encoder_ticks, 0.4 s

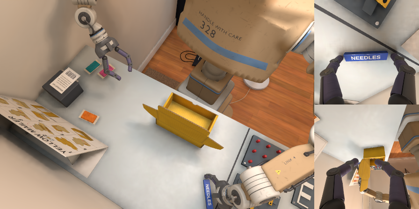R joints 111 68 -113 111 -47 31 -28, 379 -251 172, 8 67 -74, -99 14 1, 40, tips 0 -28 146, 0 28 147. L joints 94 26 -122 61 -52 19 -9, 527 287 17, 13 -16 -98, 77 64 0, 120, tips 0 69 146, 0 -68 146. Torso joints 525. Base. Camera 655 127 873, -32 -24 -91, -62 79 1
3311,2820,763,3310,1513,2395,1726,40,0,-28,146,0,28,147,3120,2348,664,2743,1456,2265,1950,120,0,69,146,0,-68,146,525,0,0,2048

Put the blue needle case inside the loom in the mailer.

3311,2820,763,3310,1513,2396,1726,40,0,-29,146,0,28,147,3119,2347,665,2744,1458,2263,1951,109,0,63,146,0,-63,146,525,0,0,2048
